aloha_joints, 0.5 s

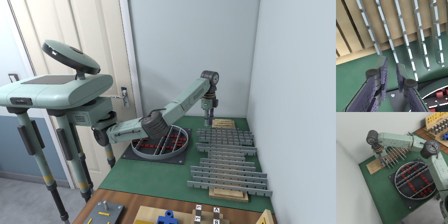R joints 24 110 -74 76 -72 111 -105, 748 161 955, -2 0 -100, -28 -96 1, 15. Torso joints 518. Base. Camera 801 -771 1444, -26 87 -41, 97 25 -7
[0.415, 1.920, -1.287, 1.324, -1.264, 1.930, -1.838, 0.13, 0.518, 0.000, 0.000, 0.000]

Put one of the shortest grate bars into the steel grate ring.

[0.263, 1.904, -1.340, 1.063, -1.368, 1.927, -2.285, 0.12, 0.518, 0.000, 0.000, 0.000]
